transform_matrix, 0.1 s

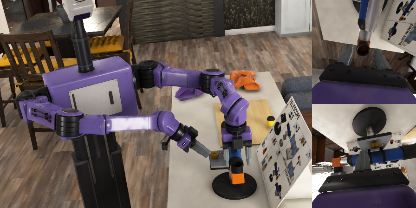R 440 311 189, 31 64 -71, -90 44 0, 0. L 609 343 233, 0 1 -100, 43 90 1, 62. Base. Camera 1678 -303 1064, -85 30 -43, 38 92 -12
right matrix: -0.311 -0.898 0.311 0.440 -0.634 0.440 0.636 0.311 -0.708 0.000 -0.706 0.189; gripper: 0.000
left matrix: -0.901 0.434 -0.003 0.609 0.434 0.901 0.010 0.343 0.007 0.008 -1.000 0.233; gripper: 0.062
base: 0.000 0.000 0.000

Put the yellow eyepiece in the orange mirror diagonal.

right matrix: -0.310 -0.898 0.311 0.414 -0.634 0.439 0.636 0.261 -0.708 0.000 -0.706 0.217; gripper: 0.040
left matrix: -0.901 0.434 -0.005 0.583 0.434 0.901 0.011 0.369 0.009 0.008 -1.000 0.296; gripper: 0.057
base: 0.000 0.000 -0.001
